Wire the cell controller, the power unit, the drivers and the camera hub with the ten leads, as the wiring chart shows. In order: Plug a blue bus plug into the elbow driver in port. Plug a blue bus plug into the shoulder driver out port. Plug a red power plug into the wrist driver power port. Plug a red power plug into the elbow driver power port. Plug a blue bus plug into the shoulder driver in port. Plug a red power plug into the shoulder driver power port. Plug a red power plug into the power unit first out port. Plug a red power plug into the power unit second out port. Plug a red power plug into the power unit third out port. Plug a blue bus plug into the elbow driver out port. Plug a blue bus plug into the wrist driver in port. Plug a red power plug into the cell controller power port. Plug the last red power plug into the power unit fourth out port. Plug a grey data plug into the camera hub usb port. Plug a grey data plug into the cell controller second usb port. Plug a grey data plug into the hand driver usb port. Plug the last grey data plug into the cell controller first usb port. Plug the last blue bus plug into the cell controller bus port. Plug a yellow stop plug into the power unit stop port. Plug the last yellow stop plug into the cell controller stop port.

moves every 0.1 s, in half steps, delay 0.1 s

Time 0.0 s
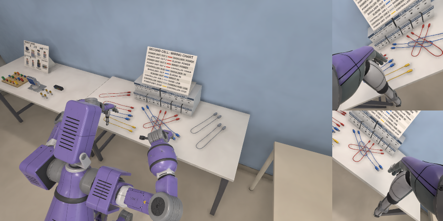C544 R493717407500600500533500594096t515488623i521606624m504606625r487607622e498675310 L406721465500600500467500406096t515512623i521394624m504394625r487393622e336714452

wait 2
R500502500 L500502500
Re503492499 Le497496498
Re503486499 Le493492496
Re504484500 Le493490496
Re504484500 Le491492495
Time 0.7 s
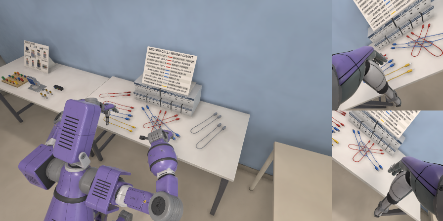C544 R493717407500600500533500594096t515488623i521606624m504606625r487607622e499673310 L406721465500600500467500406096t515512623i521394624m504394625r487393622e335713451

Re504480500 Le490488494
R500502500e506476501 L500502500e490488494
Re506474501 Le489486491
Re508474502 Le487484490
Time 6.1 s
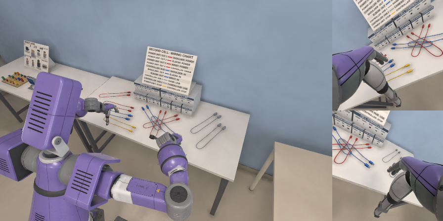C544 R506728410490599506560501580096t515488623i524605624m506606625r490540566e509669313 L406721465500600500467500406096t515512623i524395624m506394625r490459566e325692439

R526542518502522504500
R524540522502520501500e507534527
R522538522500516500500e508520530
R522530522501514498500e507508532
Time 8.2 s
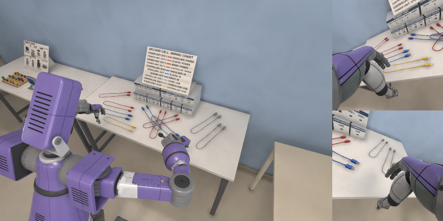C544 R517743420494599510577498563056t515510624i524579625m506584625r490540566e512677326 L381725469505600501497501400056t515490624i524421625m506416625r490459566e303692430

Rt500510500i500495500m501488500 L405516515502476497500t500490500i500511500m500512500
Rt500509500i500495500m501495500 L404516517500474496500t500491500i500505500m500511500
Rt500502500m500495500 L408516513500472496500t500492500i500504500m500505500
Rt500503500m500497500 L418514512502470497500t500497500m500504500
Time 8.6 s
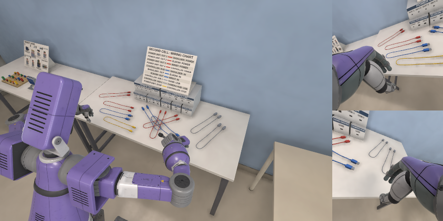C544 R517743420495599510577498563034t515522624i524571625m507572625r490540566e512677326 L361728472508600502516501401031t515478624i524432625m506431625r490459566e288688419

Ri500498500 L441510509501474498500t500497500
Rt501509498i499495499m500495498r500500498 L464506506501480498500t500496499i500503499m500504499
Rt500501500i500499500m500499500r500499500 L485502502t500499500i500499500m501501500
Ri500501500 L497500501500496500500t500499500i500499500
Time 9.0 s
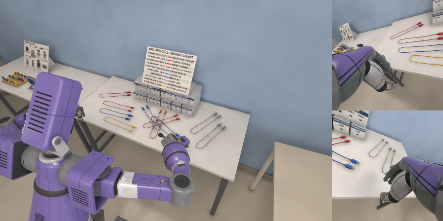C544 R517743420495599510577498563025t516527624i523567625m506567624r490540565e512677326 L350730474509599505532502405023t515473624i524435625m506434625r490459566e284686415

Rt499497501m500502501r500500501 L500500500
Lm500499500
hold
B501501500
B503504499
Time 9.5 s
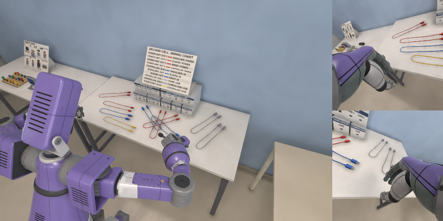C544 R517743420495599510577498563029t515525624i524569625m506569625r490540566e512677327 L349730474509599505533502406025t515473624i524433625m507433625r490459566e285687416

B505507499
B507510499
B509512499
B511515498
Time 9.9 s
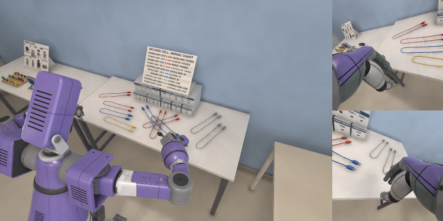C544 R515743423495599510577498563029t515525624i524569625m506569625r490540566e509677330 L348730477509599505533502406025t515473624i524433625m507433625r490459566e282687420

B513518497
B514520497
B516522497
B518525497
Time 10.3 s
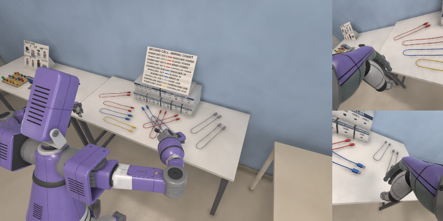C544 R510743429495599510578498563029t515525624i524569625m506569625r490540566e503677337 L343730486509599505532502405025t515473624i524433625m507433625r490459566e277687429

B519527497
B521530496
B523532496
B524533496
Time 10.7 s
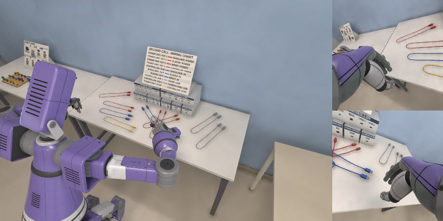C544 R502743440495599510579498562029t515525624i524569625m506569625r490540566e494677348 L336730498509599505531502405025t515473624i524433625m507433625r490459566e269687443

B525534495
B526535495
B527536495
B528539495
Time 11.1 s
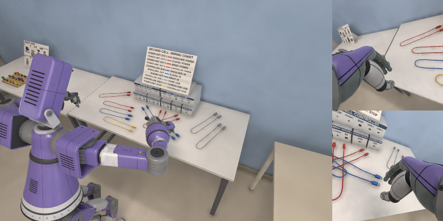C544 R494743453495599510579498561029t515525624i524569625m506569625r490540566e484677362 L328730513509599505530502405025t515473624i524433625m507433625r490459566e260687460

B528540495
B528539495
B530540495
B529540495
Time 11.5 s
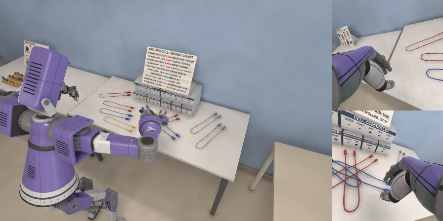C544 R483743469495599510580498559029t515525624i524569625m506569625r490540566e472677378 L319730532509599504528502404025t515473624i524433625m507433625r490459566e250687479

B529540495
B529540494
B529541494
B529540495
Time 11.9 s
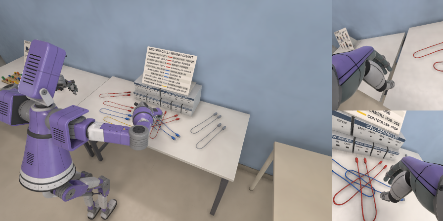C544 R473743485495599510581498558029t515525624i524569625m506569625r490540566e461677394 L310730550509599504527502404025t515473624i524433625m507433625r490459566e240687499

B529539495
B528538495
B527537495
B526536495
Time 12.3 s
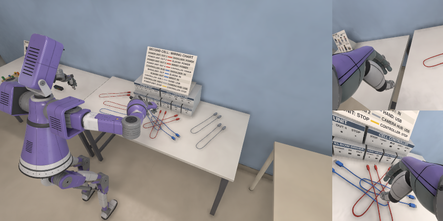C544 R464743500495599510582498557029t515525624i524569625m506569625r490540566e450677410 L302730568509599504525502403025t515473624i524433625m507433625r490459566e231687518

B525535496
B524534496
B522530496
B521529496
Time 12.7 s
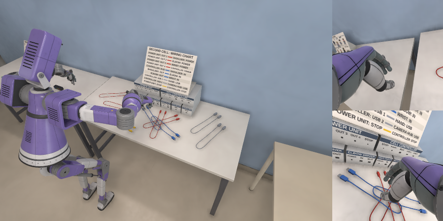C544 R456743514496599510583498556029t515525624i524569625m506569625r490540566e441677423 L294730584509599504524502403025t515473624i524433625m507433625r490459566e223687534

B519527496
B518525497
B517523497
B515520497
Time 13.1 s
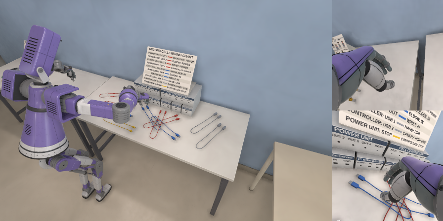C544 R449743525496599510584498555029t515525624i524569625m506569625r490540566e434677434 L289730596509599504523502403025t515473624i524433625m507433625r490459566e218687546

B513518497
B510515498
B509512499
B507509499
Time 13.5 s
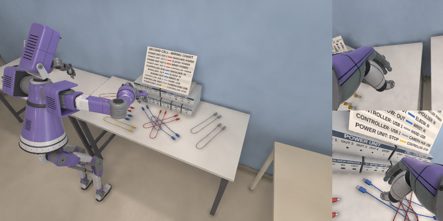C544 R446743532496599510584498554029t515525624i524569625m506569625r490540566e430677440 L286730604509599504522502403025t515473624i524433625m507433625r490459566e214687554

B505507499
B503504499
hold
hold
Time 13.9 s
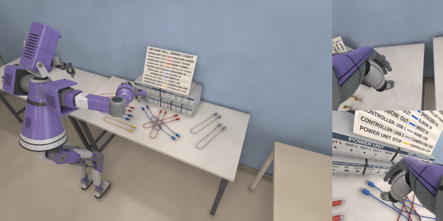C544 R444743534496599510584498554029t515525624i524569625m506569625r490540566e429677442 L284730607509599504522502402025t515473624i524433625m507433625r490459566e214687557

R518522506500510500500
R531546514500522500500
R543568518500526500500
R546580520500524500500
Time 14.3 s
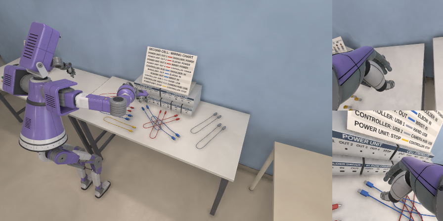C544 R449749536496599511589498545029t515525624i524569625m506569625r490540566e430681448 L285730607509599504522502403025t515473624i524433625m507433625r490459566e214687557

R536576514500520500500
R521558508501516498500
R508530502
R502510501
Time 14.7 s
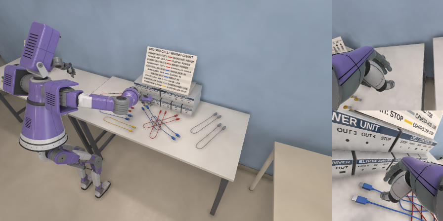C544 R456764539498599511594498533029t515525624i524569625m506569625r490540566e429687455 L285730607509599504522502402025t515473624i524433625m507433625r490459566e214687557

R500500500
hold
R499500502500498500500
R494500518500490500500
R488504535500482500500
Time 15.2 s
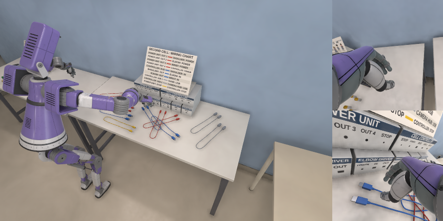C544 R455764539498599511594498534029t515525624i524569625m506569625r490540566e429687456 L285730607509599504522502402025t515473624i524433625m507433625r490459566e214687557

R484516542500480500500
R484528539500480500500
R490536524e497512528
R496538511500496500500
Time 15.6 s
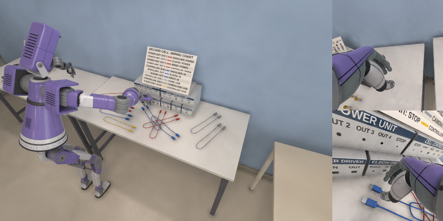C544 R452768547496599510588498547029t515525624i524569625m506569625r490540566e429690462 L285730607509599504522502403025t515473624i524433625m507433625r490459566e214687557

R500522504
hold
R500500500
hold
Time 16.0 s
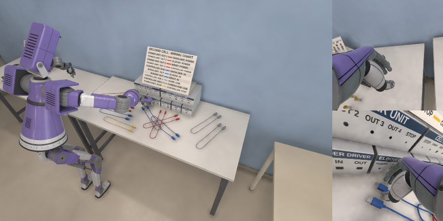C544 R452772548496599511588498547029t515525624i524569625m506569625r490540566e428691464 L285730607509599504522502402025t515473624i524433625m507433625r490459566e214687557

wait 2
R500502500
R500504500
R500506500
R500506500
R500506500
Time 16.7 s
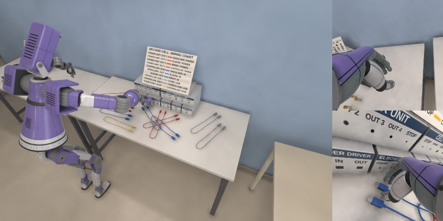C544 R452773548496599511588498547029t515525624i524569625m506569625r490540566e428691464 L285730607509599504522502402025t515473624i524433625m507433625r490459566e214687557

R500504500
R500504500
R500506500
R500506500
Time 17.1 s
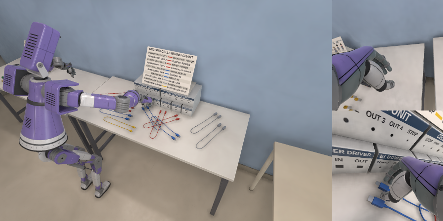C544 R452774548496599511588498547029t515525624i524569625m506569625r490540566e428692464 L285730607509599504522502402025t515473624i524433625m507433625r490459566e214687557

R500506500
R500504500
R500504500
R500506500
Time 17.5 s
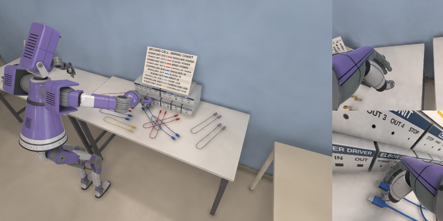C544 R452775548496599510588498547029t515525624i524569625m506569625r490540566e428692465 L285730607509599504522502402025t515473624i524433625m507433625r490459566e214687557

R500506500
R500500500
hold
hold
hold
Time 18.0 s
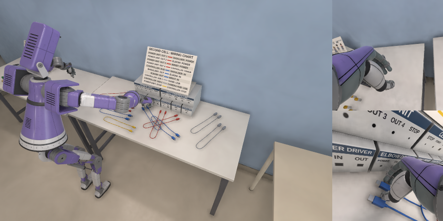C544 R452775548496599511588498547028t515525624i524569625m506568625r490540566e428692465 L285730607509599504522502402025t515473624i524433625m507433625r490459566e214687557

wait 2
Rt500502500i500499500m500499500
Rt500508500i500494500m500494500
Rt500512500i500488500m500488500
Rt500502500i500498500m500499500
Rt501508498i499496499m500497499r500500499
Rt502516494i499494497m499494497r500500497
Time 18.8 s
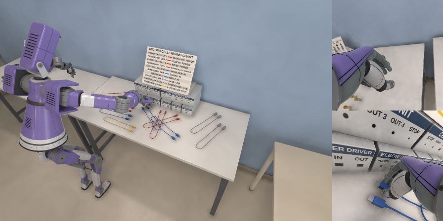C544 R452775548496599511588498547015t515532624i524562625m506563625r490540566e428692465 L285730607509599504522502402025t515473624i524433625m507433625r490459566e214687557

Rt502523492i498488497m499488496
Ri499489497r500500497
Rr500500497
hold
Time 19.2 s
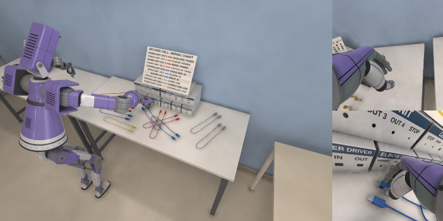C544 R452775548496599511588498547010t515536624i524561625m506560625r490540562e428692465 L285730607509599504522502402025t515473624i524433625m507433625r490459566e214687557

Ri498490496r500500497
Rr500501497
hold
hold
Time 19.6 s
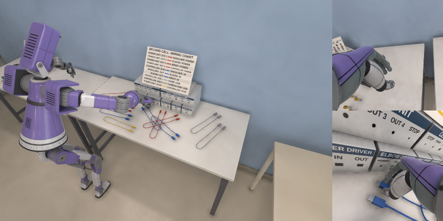C544 R452775548496599511588498547010t515536624i523560625m506560625r490541558e428692465 L285730607509599504522502402025t515473624i524433625m507433625r490459566e214687557

R499490497500502500500r500501498
R500480496500508500500
R502470492500520500500
R503464488500532500500r500501499
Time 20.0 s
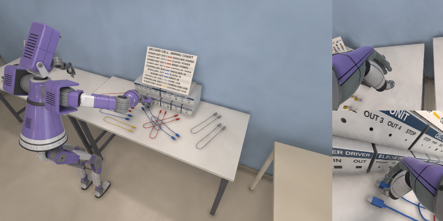C544 R452772547497599511591498541010t515536624i523560625m506560625r490542557e428691464 L285730607509599504522502402025t515473624i524433625m507433625r490459566e214687557

R501464482500538500500
R503470479498538499500
R504476477498538499500
R503482476500538500500
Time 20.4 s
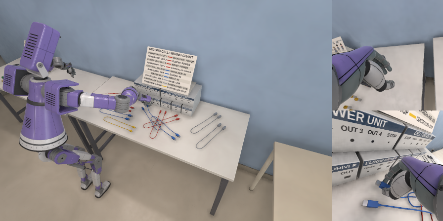C544 R453765543501599511599498514010t515536624i523560625m506560625r490543556e428690463 L285730607509599504522502402025t515473624i524433625m507433625r490459566e214687557

R502488478500538500500
R502494478499538502500
R504500481499538502500e499500518
R506506482498538499500
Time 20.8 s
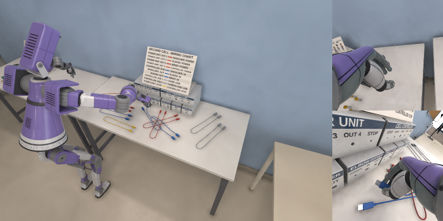C544 R454764538503599511599499486010t515536624i523560625m506560625r490543556e428690465 L285730607509599504522502402025t515473624i524433625m507433625r490459566e214687557

R504512489498536499500
R502520492498536499500
R504522498500530500500
R503522499500522500500
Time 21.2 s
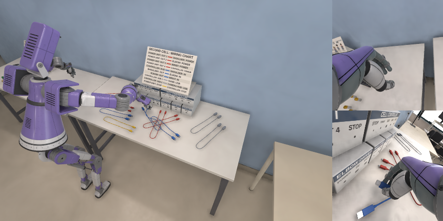C544 R455767536506599509592498461009t515536624i523560625m506560625r490543556e427694471 L285730607509599504522502402025t515473624i524433625m507433625r490459566e214687557

R502516501
hold
R500500500
hold
hold
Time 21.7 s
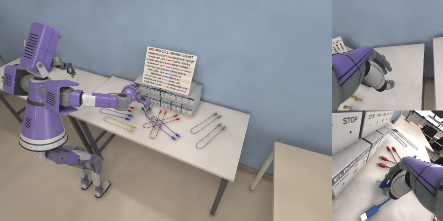C544 R455769536506599509590498457009t515536624i523560625m506560625r490543556e426695473 L285730607509599504522502402025t515473624i524433625m507433625r490459566e214687557

R511500525499502497500
R521500550500502496500
R523500555
R520500545500500496500
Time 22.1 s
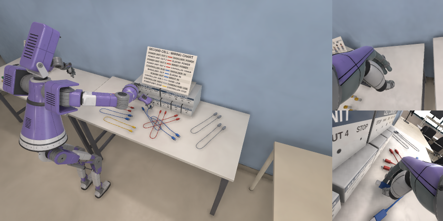C544 R458769544508599509590497456009t515536624i523560625m506560625r490543556e423697480 L285730607509599504522502403025t515473624i524433625m507433625r490459566e214687557

R516498533
R510498522
R509500520t501519493m500490495e494494522
R508500518e492494521
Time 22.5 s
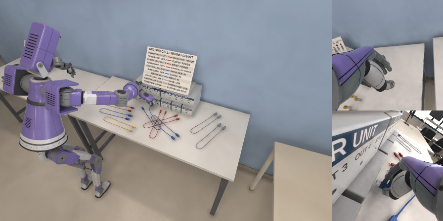C544 R461769550509599509590495456009t515536624i523560625m506560625r490543556e421697487 L285730607509599504522502402025t515473624i524433625m507433625r490459566e214687557

R504498512
hold
R501500503
hold
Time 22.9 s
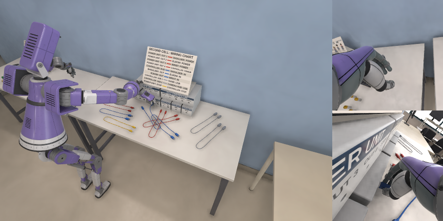C544 R462769551510599509590495456010t514536624i523560625m507560625r490543556e420697488 L285730607509599504522502402025t515473624i524433625m507433625r490459566e214687557

hold
hold
R500500507
R501500510t504527488i498486495m499486493
R502498513t504529486i498485494m499485492
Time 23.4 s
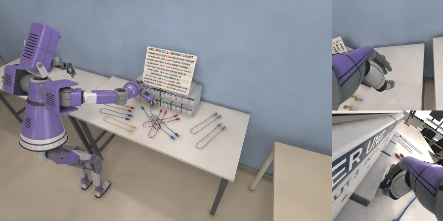C544 R462769551510599509590495456009t514536624i523560625m507560625r490543556e420697489 L285730607509599504522502402025t515473624i524433625m507433625r490459566e214687557

R502498515t505530486m499484492
R501498517
R501498517
R499498518
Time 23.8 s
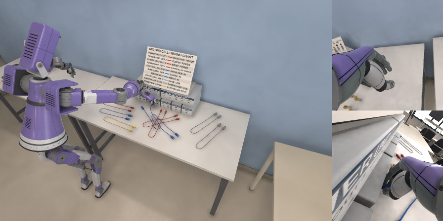C544 R463769553510599508590495456009t513536623i524560625m507561625r490543556e419697491 L285730607509599504522502402025t515473624i524433625m507433625r490459566e214687557

R496498519
R495498520
R495498520
R494498522t508529487i497484494
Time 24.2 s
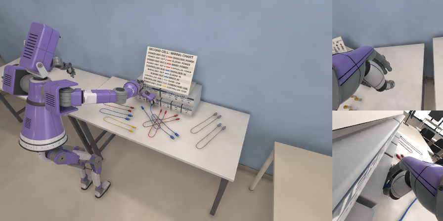C544 R463769553510599508589495455009t512537623i524560625m507561625r490543556e418697492 L285730607509599504522502402025t515473624i524433625m507433625r490459566e214687557

R492498521
Rt507530486m498485493
hold
hold
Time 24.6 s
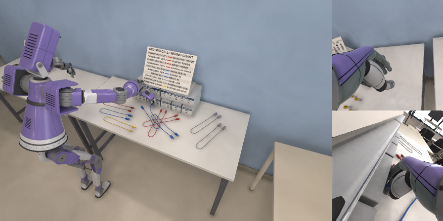C544 R462769554510599508589494455009t512537623i523561625m506561625r490543556e418697492 L285730607509599504522502402025t515473624i524433625m507433625r490459566e214687557

hold
R496496519
R499492518
R503492518
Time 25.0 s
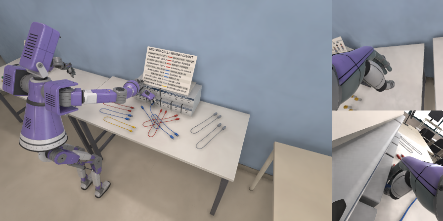C544 R463769554510599508589494455009t512537623i523561625m506561625r490543556e418697493 L285730607509599504522502402025t515473624i524433625m507433625r490459566e214687557

R509492517
R511494516
R512496514
R512500514
